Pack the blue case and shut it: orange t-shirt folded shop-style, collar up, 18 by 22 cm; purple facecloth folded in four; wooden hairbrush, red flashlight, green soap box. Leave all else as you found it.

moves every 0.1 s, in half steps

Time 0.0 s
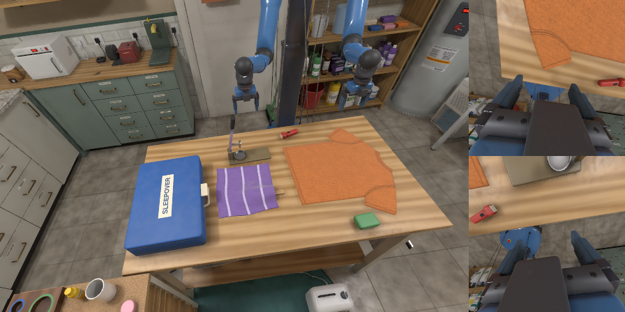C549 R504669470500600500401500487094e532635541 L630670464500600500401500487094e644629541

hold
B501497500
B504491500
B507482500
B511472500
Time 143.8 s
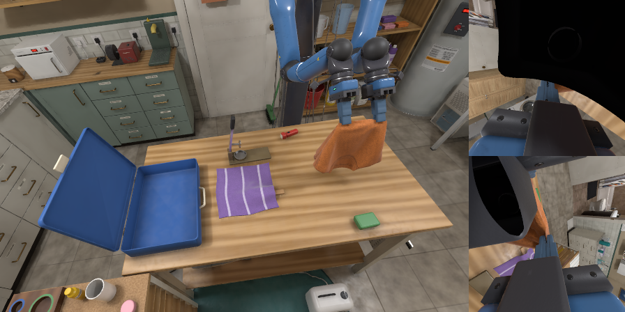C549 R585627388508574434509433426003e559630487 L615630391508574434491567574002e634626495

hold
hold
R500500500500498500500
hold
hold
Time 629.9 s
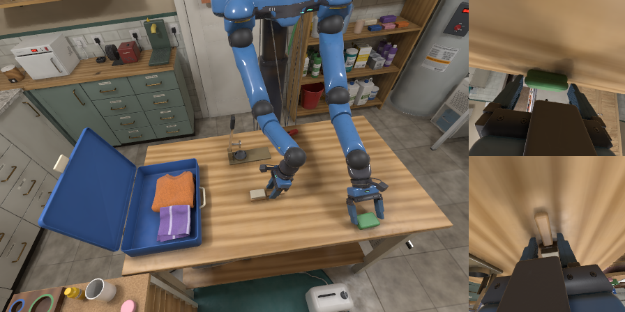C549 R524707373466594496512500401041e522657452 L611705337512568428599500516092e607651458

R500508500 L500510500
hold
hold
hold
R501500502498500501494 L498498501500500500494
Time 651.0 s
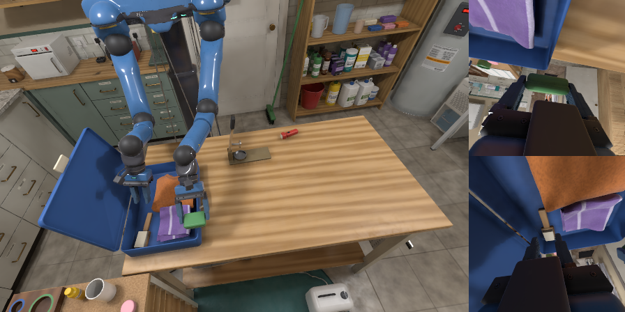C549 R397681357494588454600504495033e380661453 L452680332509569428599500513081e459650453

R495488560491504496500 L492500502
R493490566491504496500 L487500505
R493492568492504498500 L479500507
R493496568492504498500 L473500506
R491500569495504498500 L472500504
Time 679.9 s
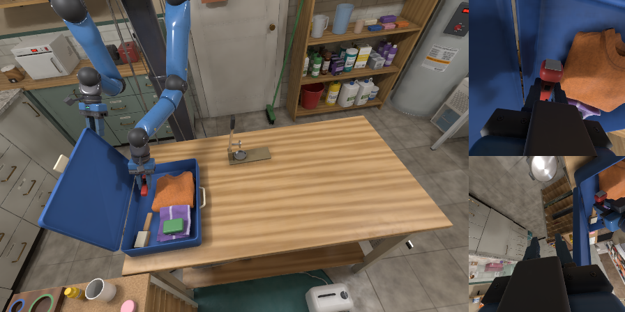C549 R344647418486584447597501475033e333642512 L389692377484592464597522512025e426629474

L490528494
L497508499
L501500502501500502500
hold
hold
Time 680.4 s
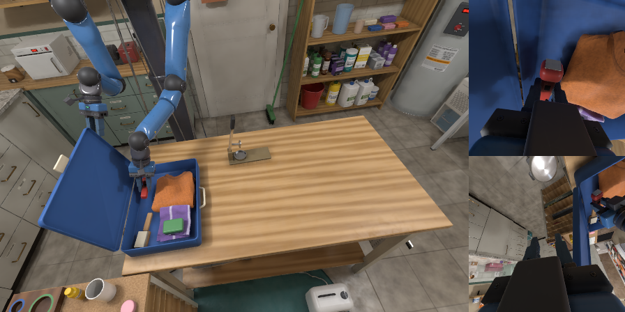C549 R344646418486584447597500475033e333642512 L389694377483592464597523512025e425628473

L497510499
L494522497
L493526495
L494524497
L494524497
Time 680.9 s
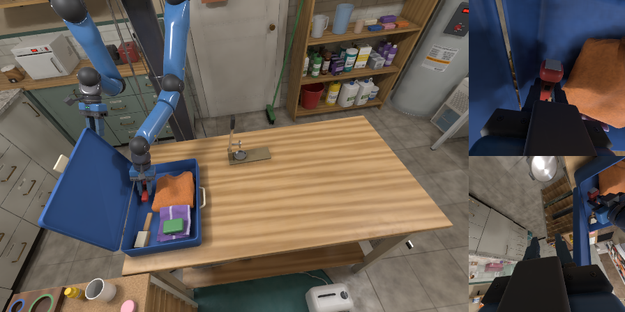C549 R344647418486584447597500475033e333642512 L387701376483592464597522512025e424626470

L495522498
L496512500
hold
hold
hold
L500502500
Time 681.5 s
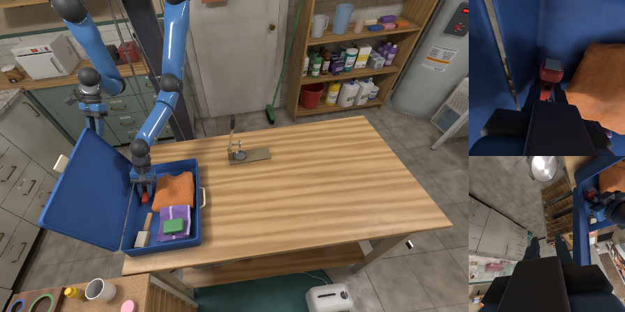C549 R344647418486584447597500475033e333642512 L386703376483592464597523512025e423624469

L500504500
L500504500
L500504500
L500506500
L500506500
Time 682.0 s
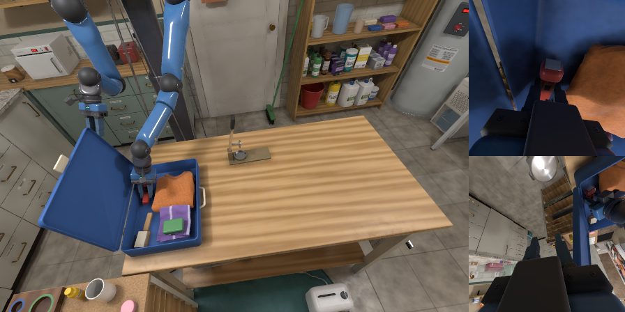C549 R344647418486584447597500475033e333642512 L386705376483592464597522512025e422624468

L500504500
L500504500
L500506500497500499500
L500506500
L500500500500500500500
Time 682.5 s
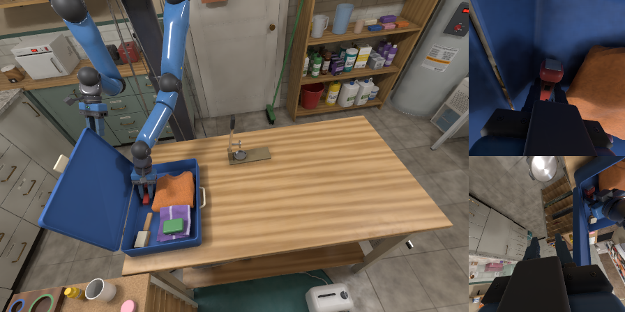C549 R344646418486584447597500475033e333642512 L386706376484591463597522512025e422623467

hold
L500500500
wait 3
L500500500500500500512
hold
hold
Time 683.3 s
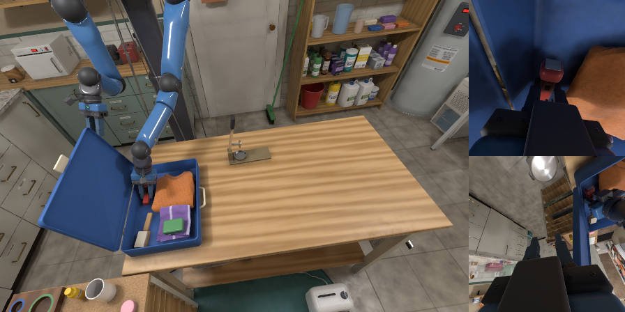C549 R344646418486584447597500475033e333642512 L386706376484592464597522512025e422623467

hold
hold
hold
hold
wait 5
L503484501
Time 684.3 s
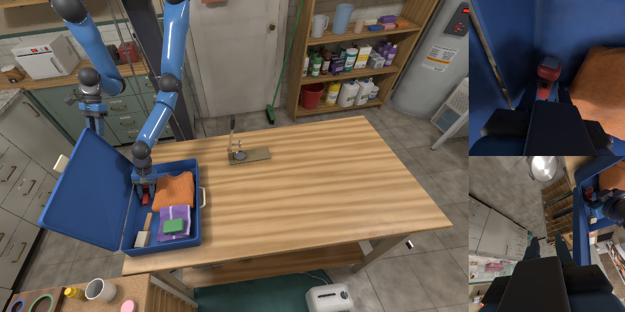C549 R344646418486584447597500475033e333642512 L386706376484592463597522512037e422623467

L507470501
L510464501
L510464501
L509460500
L510460501501498502503
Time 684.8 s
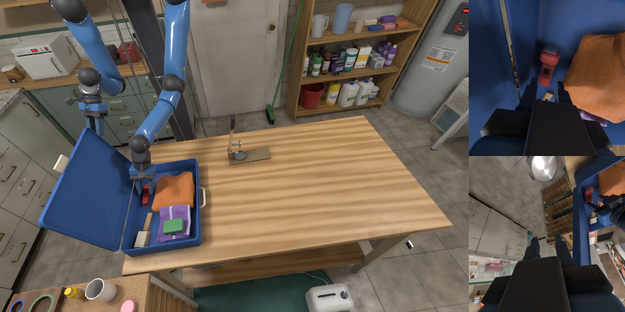C549 R344646418486584447597500475033e333642512 L389696376484592463597522512037e424627471

L512456500503490505500
L514454497506482510504
L516452496509478511500
L519448496509478511504
L518446495509478511500
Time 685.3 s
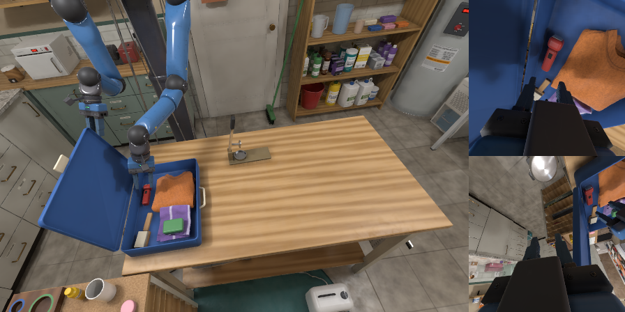C549 R344647418486584447597500475033e333642512 L393683375481592465591530529044e427628472

L515448494509476511500
L512448493509476511500
L510452494510476510507
L508454493511474512500
L505454493511470515504
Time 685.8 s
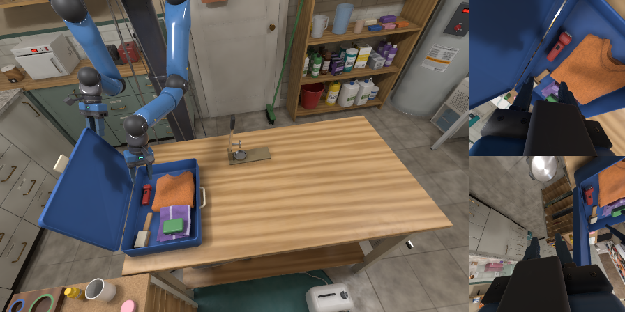C549 R344647418486584447597500475033e333642512 L396669374479593469578535552051e428625468

L504456495511470515500
L504454495511470515504
L503456494512470516500
L503458494512470516504
L503456494511470515500
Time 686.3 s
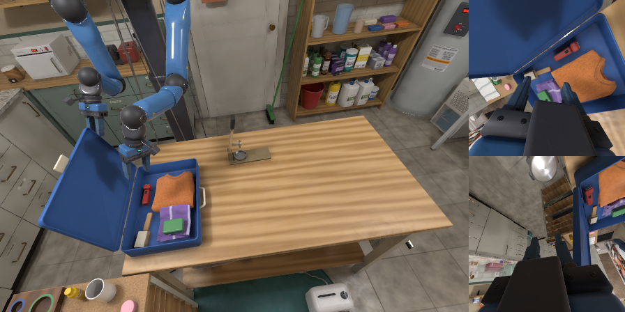C549 R344647418486584447597500475033e333642512 L397657372473592472553539576063e429623464

L504458495512470514505
L503460494513470515500
L501458493512470516504
L502460495511468515500
L502460495511468515504
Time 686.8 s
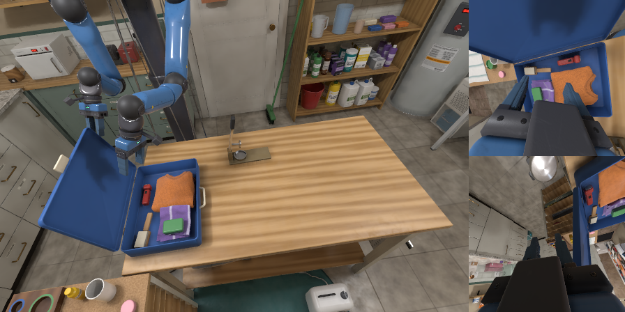C549 R344647418486584447597500475033e333642512 L398647370469591473525535590072e430619460

L502462495511470515500
L502464495511470515504
L501464493512470516500
L501466493511472515500
L501480497507484508500
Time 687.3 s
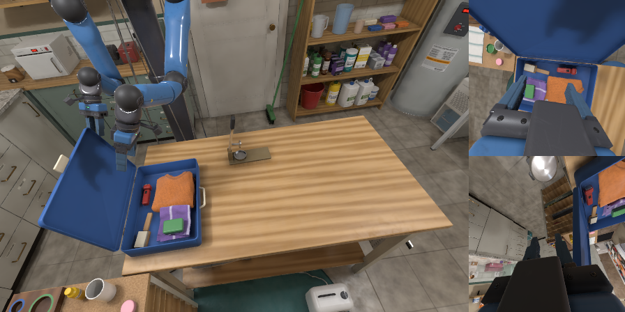C549 R344647418486584447597500475033e333642512 L398635368463589473490526596080e431616456

hold
hold
L500500500500500500500
R505500502 L503502501500502500495
R525504504502498499500 L519514513498514497500
R548510507503498498500 L536530523497526490490
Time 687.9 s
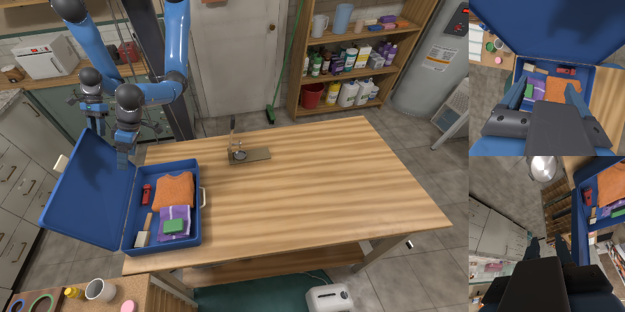C549 R346647418486584447597500475033e332642512 L400636369463589474492525597075e432617457

R559514511504498500500 L545536527497530490500
R559514511504496500497 L546536529497530490495
R558516509503496498500 L544536528496530489500
R553518509505496497500 L540536526496530489494
R551518508505496497500 L536538528499532489500
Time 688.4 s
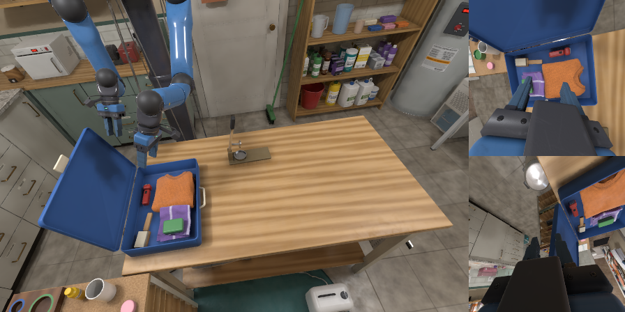C549 R362651421488586450598501478033e333642508 L412646377465592481523528593059e437622462

R551520508505496497500 L535538526499530489495
R548520507505496497500 L534538524496530489500
R549520505506496499500 L533536525496530489495
R551522501508494498500 L531538526497530490500
R552526494511490496500 L527538524497530490495
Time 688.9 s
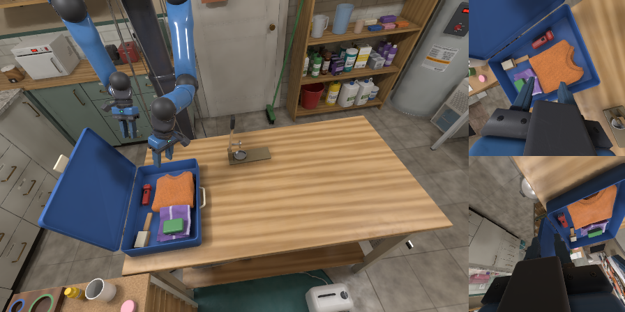C549 R375657422491589454598500481030e336642503 L420656383470595487549527583049e440626467

R553526484513490495497 L524538523496530489500
R555528476513490495500 L522540522496530489496
R554530470513490495500 L516540521497530490500
R549532465513490495500 L515540522499528489497
R542532465513488495500 L514538520498524492500
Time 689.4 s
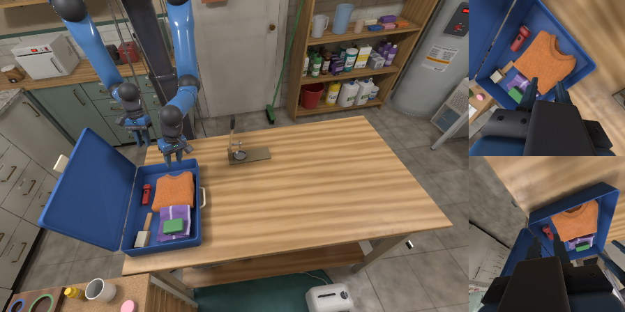C549 R391666415499594467600498492027e345641492 L427668390477597492575523562037e441629472

R534532467513490495500 L512540521498520492500
R524534470513490495500 L512540521498520492500
R518538474513490495500 L510542522498520492496
R511540475513490495500 L511542519496520493500
R509542479511490496500 L509540520497520495500
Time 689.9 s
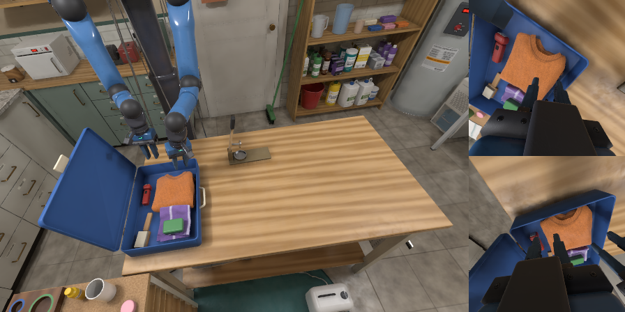C549 R398676407506598480600494501027e350638483 L430680396483598494588518545033e441632478

R507544480511492496500 L508540518499520494500
R505548481511492496500 L508542518498520492495
R505548481511490496500 L505544518496520493500
R506552483511490496500 L504542519496520493500
R505552484511490496500 L502542520499520494500
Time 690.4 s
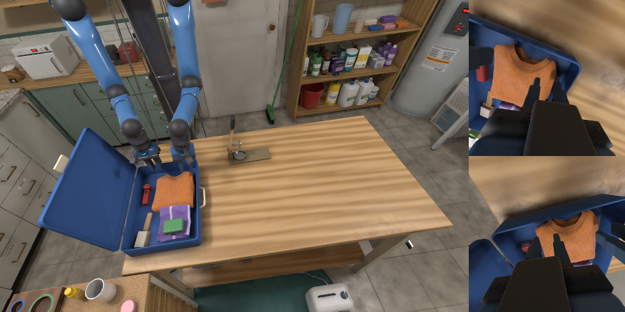C549 R399690401511599492599490509027e353635475 L432692401488599495596513526028e441635484

R504550486510492497500 L500540516499518494500
R502530492506496499500 L500526509498510497500
R501508497 L500508504499504498500
hold
hold
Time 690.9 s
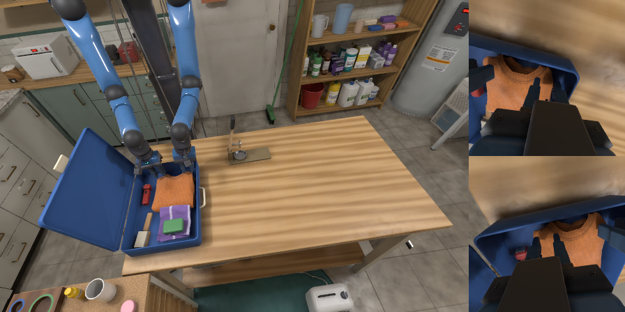C549 R400697399512599498599488512027e354632470 L432697403491599495598510517028e440636486

R499512503 L498510501500498500500
R497524504 L496522500
R498526501499500498500 L496524500
R498524501 L496522500
R498520501 L497520502
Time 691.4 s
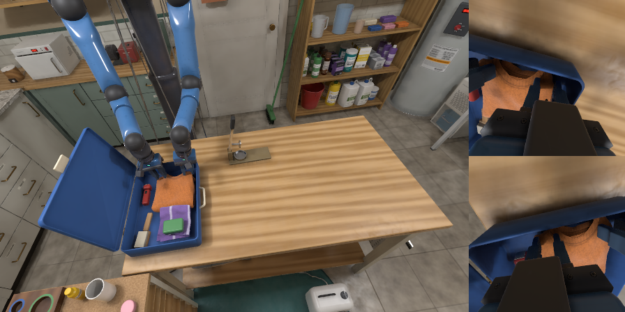C549 R400702399513599498598488512027e354633470 L431702403491599495598510518028e440636486

R498518501 L498518501500500500497
R500516500500500500497 L498516501498500501496
R500514500500500500509 L498514501498500501508
hold
hold
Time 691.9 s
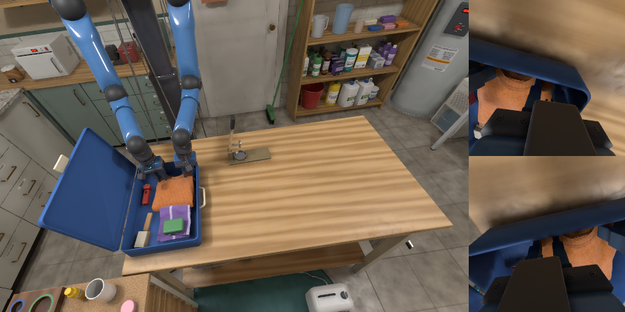C549 R399707399513599498598487512024e354632469 L431706403490599494598511518024e440636486

L500502500
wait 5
R500502500
hold
hold
hold
R499502498
L500502500
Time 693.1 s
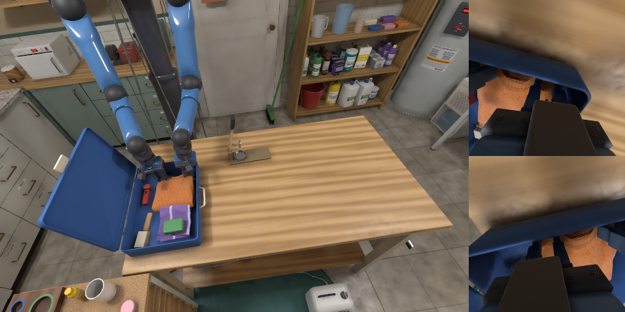C549 R399707399513599498598488512026e354632469 L431706403490599494598511518026e440636486

R500504500 L500504500
hold
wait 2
R500504500
L502504499
R500504500500500500494 L502504499502500499494
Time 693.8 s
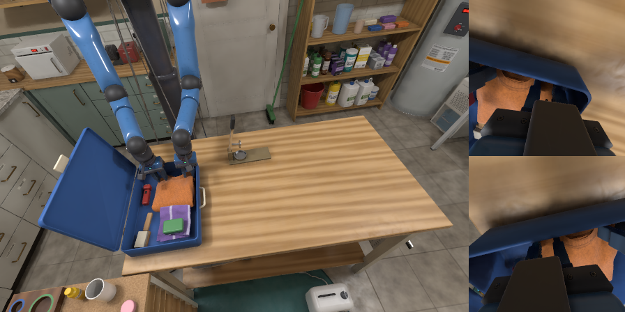C549 R399707399513599497598488512026e354632469 L431707403490599494598511518026e440636485

hold
hold
hold
hold
R502504499 L500504500
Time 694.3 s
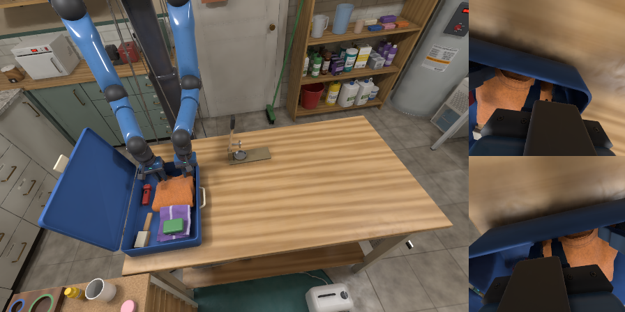C549 R399707399513599497598488512020e354632469 L431707403490599495598511518026e440635485

hold
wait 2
R502506499
R502504499502500499494 L502502499500500500495
L502504499
hold
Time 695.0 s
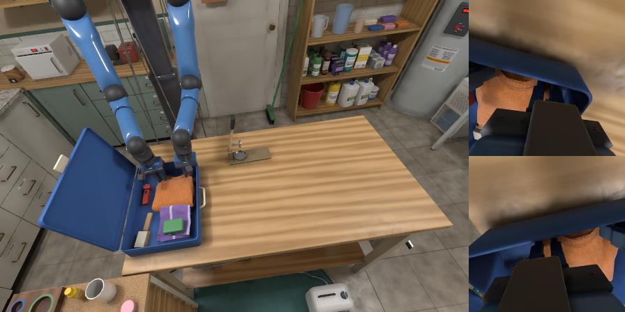C549 R399707399513599498598487512015e354632469 L430707403490599494598511518015e440635485

hold
R500506500500498500495 L502502499500500500494
hold
R500504500 L503504501
hold
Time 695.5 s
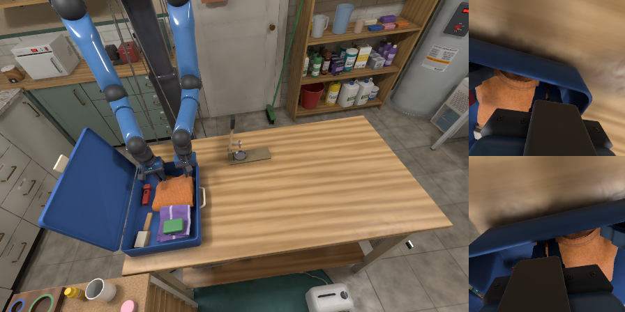C549 R399707399513599498598487513010e354632469 L430707403490599494598511518010e440635485

R500506500500500500497 L502504499502498499497
hold
hold
hold
R500506500501500502497 L504506500499500498497
L503504501
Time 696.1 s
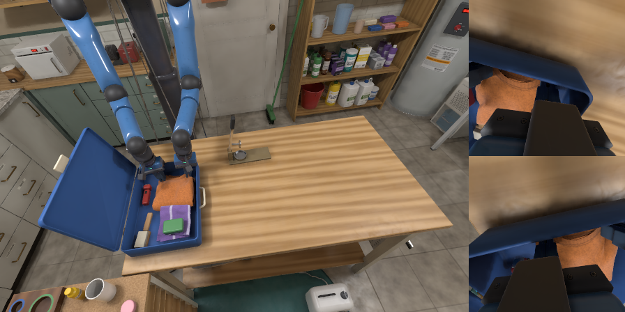C549 R400707399513599498598487513003e355632469 L430707403490599494598511518004e440635485

R497506499
hold
hold
R497506499500500500504 L503504498502500499504
hold
hold
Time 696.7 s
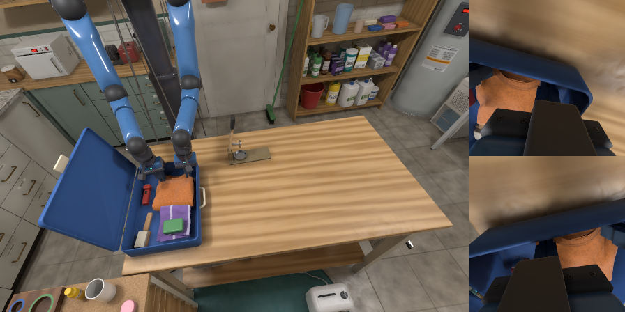C549 R400707399514599498598487513003e354632469 L430707403490599494598511518004e440635485

hold
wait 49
R498496501 L502496499
R498486501502502503500 L501488502
R501482502 L501484502
R501482502 L498484501
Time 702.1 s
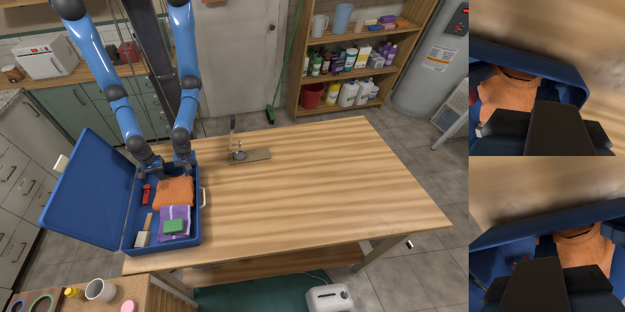C549 R400705400513599498599488512003e354632469 L430704403490599495598511518004e440636486

R500486504 L499486503
R500488504499500503500 L500488504
R498492505 L498492505
R498496508 L499496507
R499498510 L499498510502500499500
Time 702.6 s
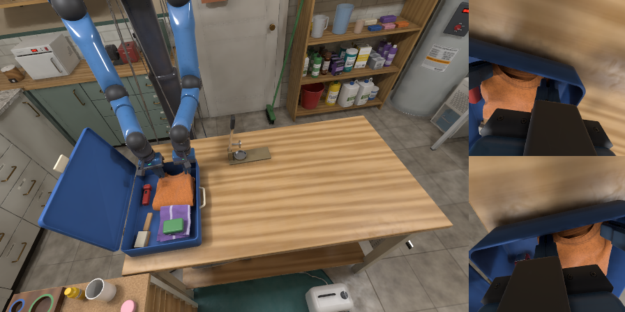C549 R400702401511599498599489512003e354633471 L430702405490599495598510518004e440636487

R500498512 L498498513
R496500514 L499498514
R496500514 L499498514
R499500510 L499500510
R500502509 L499504507
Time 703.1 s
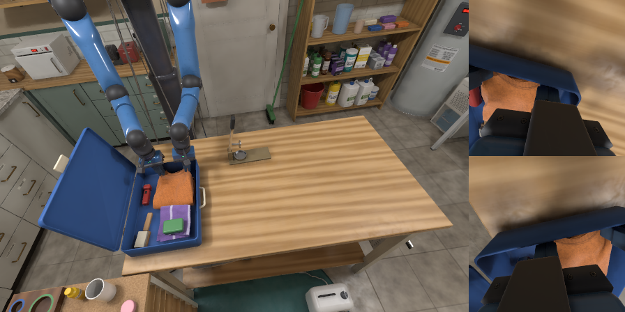C549 R399702404511599498599489512003e353634474 L429702408491599495598510518004e440637490

R498506505 L500508504
R499510503 L500510504
R499508503
hold
hold
hold
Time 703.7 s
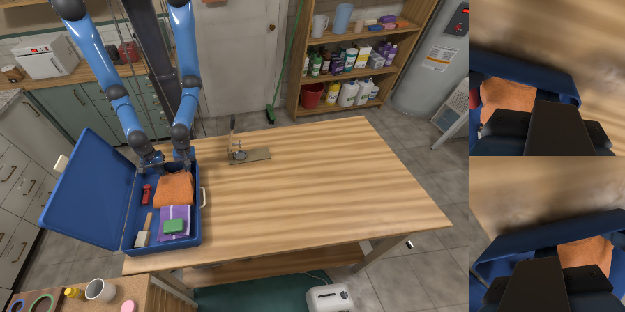C549 R399704405511599498599489512003e353635475 L429704409491599495598510518004e440638491

hold
hold
R499502498 L500504500
R497504499 L503506501
R497506499501500497500 L503506501
R497506499 L503508501498500501500
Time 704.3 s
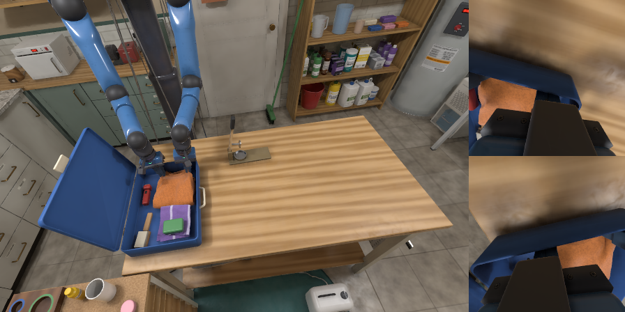C549 R399705405512599498599488512003e352635474 L430705409491599495598510518004e440638491

R497506499 L503508501
R497506499 L503506501
hold
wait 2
R498500501500500500510 L501502502500498500510
R498500501500500500509 L501502502500498500508
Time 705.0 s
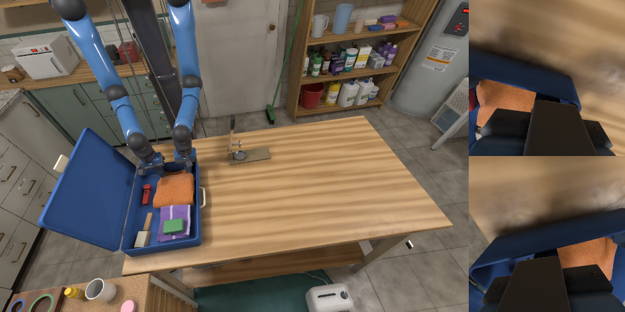C549 R399706405513599498598487512003e352635474 L430706409490599494598511518004e440638491

hold
hold
L500500500
hold
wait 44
R500500500500500500510 L500500500500500500510
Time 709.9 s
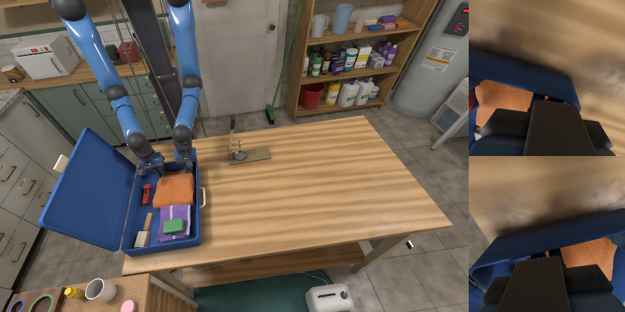C549 R399706405513599498598487512012e352635474 L430706409490599494598511519012e440638491

hold
hold
hold
hold
hold
R498500501500500500506 L500500500500500500506
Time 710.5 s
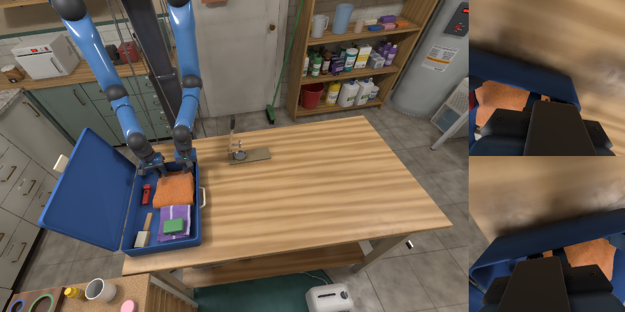C549 R399706405513599498598487512022e352635474 L430706409490599494598511519022e440638491

hold
hold
hold
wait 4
R500488500 L500490500500502500500
R499478498498498501500 L503480501
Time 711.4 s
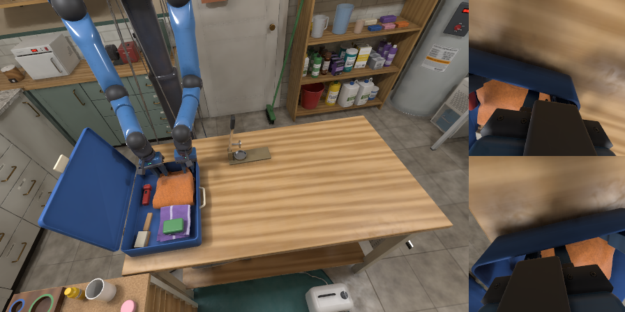C549 R398704404513599498598488512028e352635474 L430705409490599495598511518028e440638491

R499474498 L503474501
R500472500 L500470500502500499503
R499468498498502501500 L501464497502496499503
R497464499494504501500 L500460496501488502506
R496462500492506502500 L499458489503482505500
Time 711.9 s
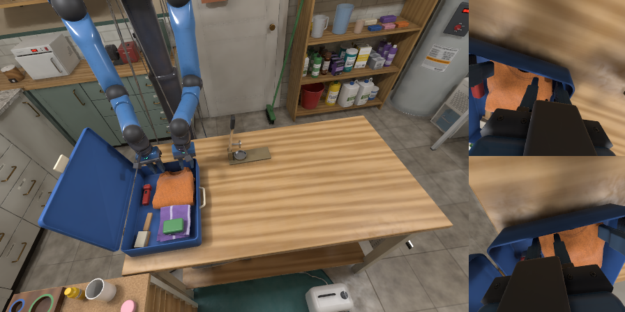C549 R398696404512599494599489511028e351636476 L430695408489599495596512524034e440638491

R495458503490508503500 L499452482504478507503
R496454505490508503500 L500446475504476507500
R494452506490508503500 L501442469503476505504
R492448507490508503500 L500436463503476505500
R492444507490508503503 L499430457504476507504
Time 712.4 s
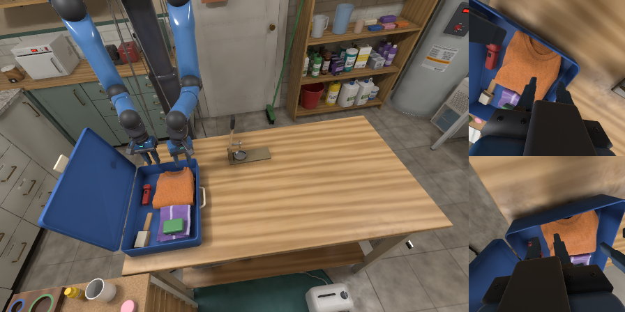C549 R396682406508598484600492504028e350638481 L430679399484599495588516545045e441634483

R492440509490508503500 L499426453504474507500
R492442509490508503500 L499428453503476505500
R495464507495504503500 L499456470502486503500
L500486491
hold
hold
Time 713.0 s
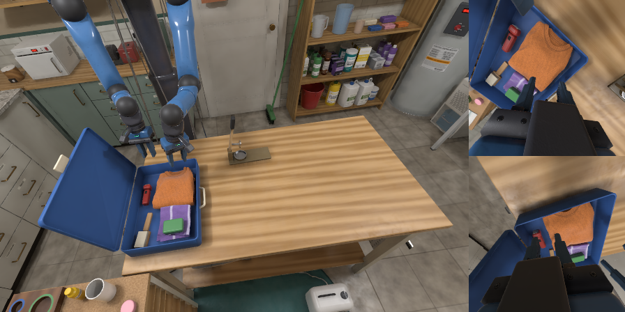C549 R395672407505597478600495501031e349638484 L430667391482598495580518558045e441629472

hold
hold
R493490520494504501500 L489486488498490505503
R487482542489508504500 L476470474496478509505
R482480549487510505500 L472462470496474509500
R480480546486510503500 L470462471497476511507
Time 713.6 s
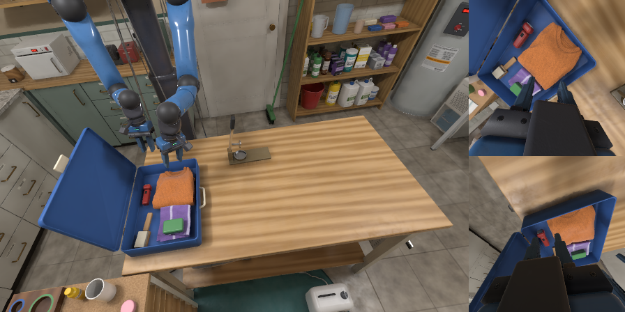C549 R392669414502596471600497496031e346640491 L426662387477597490570523567050e441627470

R477482541488510502500 L468462472495476512500
R475482533489510504500 L467462470495474512503
R475482525489510504500 L467462470497474511500
R474484519489510504500 L467460470499476510504
R472484516489508504500 L465456474500478512500
